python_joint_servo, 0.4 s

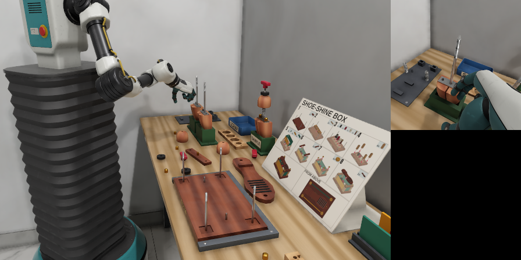R joints -28 35 124 3 -48 74, 373 -333 180, 34 32 -88, 80 -60 9, 49, tips 15 11 124, 24 75 125, 6 75 125, -10 40 66, -21 39 60. Torso joints 453. Base. Camera -842 -1169 536, 80 50 -33, 53 -85 -1
arm.servo_j([-0.497, 0.615, 2.162, 0.056, -0.830, 1.300])
arm.gripper.move(0.049)
arm.move_thumb(0.015, 0.011, 0.124)
arm.move_index(0.024, 0.075, 0.125)
arm.move_middle(0.006, 0.075, 0.125)
arm.move_ring(-0.010, 0.040, 0.066)
arm.move_little(-0.021, 0.039, 0.060)
torso.move(0.453)
base.move(0.000, 0.000, 0.000)

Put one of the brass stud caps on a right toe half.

arm.servo_j([-0.631, 0.516, 2.291, -0.023, -0.835, 1.224])
arm.gripper.move(0.032)
arm.move_thumb(0.014, 0.018, 0.124)
arm.move_index(0.024, 0.068, 0.125)
arm.move_middle(0.006, 0.068, 0.125)
